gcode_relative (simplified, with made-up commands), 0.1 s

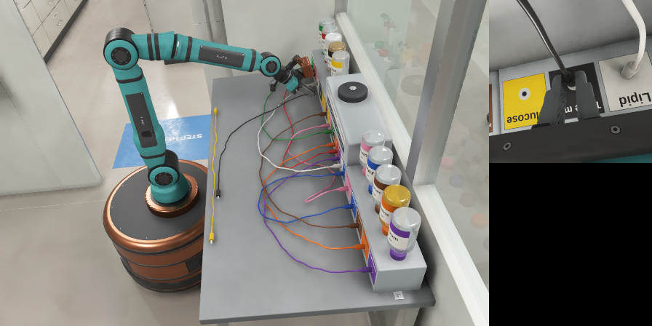R 723 172 61, 72 11 -68, -15 99 0, 13. Camera 733 -1285 1031, -16 72 -68, 99 12 -11

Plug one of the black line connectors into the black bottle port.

G91 G1 X0.0 Y0.0 Z0.0 A0.0 B0.0 C0.0 S0.2
